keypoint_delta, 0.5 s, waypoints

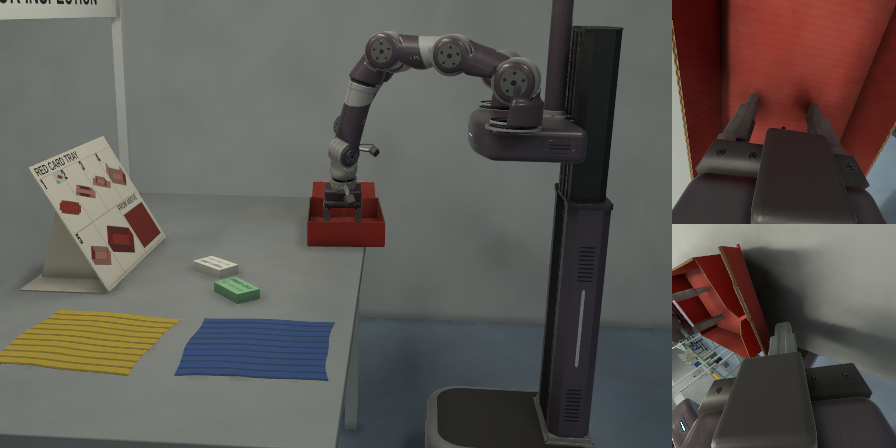R 36 530 2323, 0 81 -59, 1 59 81, 0. L 23 562 2050, 0 96 27, 100 0 0, 70. Base. Camera 580, 0 26 97, 100 -1 0

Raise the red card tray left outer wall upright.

R492496469503503503503503504 L500509501497500499506500499 B500500500
